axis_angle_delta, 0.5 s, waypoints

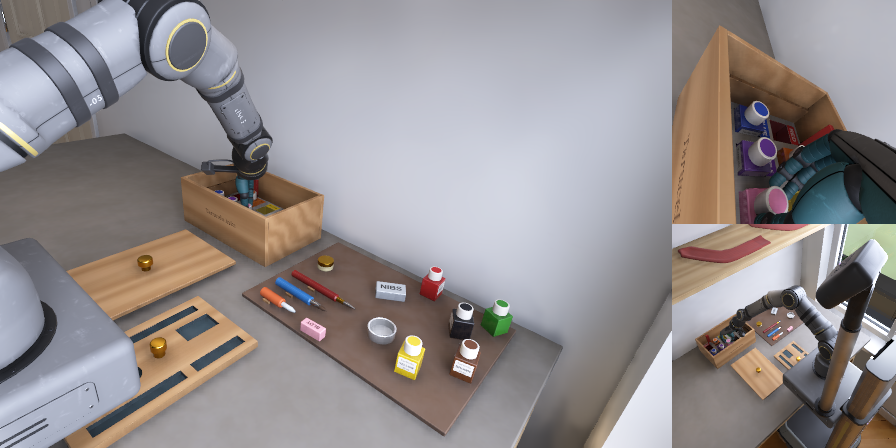R 573 228 66, 1 2 -100, 65 76 2, 23, tips 13 21 105, 18 56 106, 3 57 106. Base. Camera 47 -443 472, 70 55 -46, 65 -75 9

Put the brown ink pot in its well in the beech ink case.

position: 0.0 0.0 0.4; gripper: 3.0; thumb: 0.0 -0.3 0.0; index: -0.1 0.4 0.0; middle: 0.0 0.5 0.0
base: 0.0 0.0 0.0
